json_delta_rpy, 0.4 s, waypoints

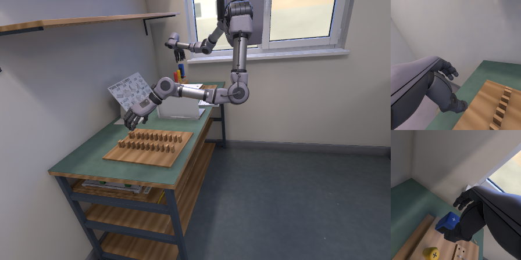R 468 -711 1073, 4 2 -100, -18 -98 -3, 64, tips 15 7 125, 24 86 125, 5 87 125, -14 87 122, -36 87 110. L 541 432 1015, 43 -13 -90, -71 -66 -24, 65, tips 15 -6 124, 24 -87 125, 5 -87 125, -14 -86 122, -36 -87 109. Base. Camera 182 1301 1417, 9 -88 -47, -99 -5 -11

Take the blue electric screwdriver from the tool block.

{"right": {"position": {"x": -6.7, "y": -10.9, "z": -4.4}, "rotation": {"roll": 0.2, "pitch": 1.8, "yaw": -2.0}, "thumb": {"thumb_x": 0.1, "thumb_y": -0.2, "thumb_z": 0.0}, "index": {"index_x": -0.1, "index_y": 0.2, "index_z": 0.0}, "middle": {"middle_x": 0.0, "middle_y": 0.2, "middle_z": 0.0}, "ring": {"ring_x": -0.2, "ring_y": -0.2, "ring_z": 0.0}, "little": {"little_x": -0.7, "little_y": 1.7, "little_z": -0.6}}, "left": {"position": {"x": 0.0, "y": 0.3, "z": 0.0}, "thumb": {"thumb_x": 0.1, "thumb_y": -0.1, "thumb_z": 0.0}, "index": {"index_x": -0.1, "index_y": -0.2, "index_z": 0.0}, "middle": {"middle_x": 0.0, "middle_y": 0.2, "middle_z": 0.0}, "ring": {"ring_x": -0.1, "ring_y": -0.2, "ring_z": 0.2}, "little": {"little_x": -0.5, "little_y": 0.0, "little_z": -0.5}}, "base": {"forward": -0.1, "left": 0.1, "turn_left": 0.0}}
